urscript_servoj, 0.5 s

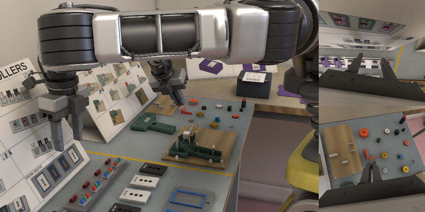R joints 77 19 -101 75 -109 103 -46, 468 -189 55, -12 -53 -84, -95 -18 24, 7. L joints 91 51 -106 92 90 -75 47, 475 278 100, 0 0 -100, 11 -99 0, 52. Torso joints 414. Base. Camera -163 810 495, 54 -76 -36, -82 -58 -1
servoj([1.3474, 0.3337, -1.7570, 1.3044, -1.9002, 1.8055, -0.8035]) # right
rq_move(240) # right
servoj([1.5910, 0.8967, -1.8578, 1.6037, 1.5766, -1.3011, 0.8117]) # left
rq_move(133) # left
set_torso([0.414])
set_base([0.000, 0.000, 0.0000])

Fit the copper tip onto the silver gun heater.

servoj([1.3833, 0.0841, -2.0318, 1.2005, -1.5040, 1.8453, -0.8686]) # right
rq_move(255) # right
servoj([1.5881, 0.8949, -1.8590, 1.6022, 1.5748, -1.2979, 0.8124]) # left
set_torso([0.415])
set_base([0.000, 0.000, 0.0001])
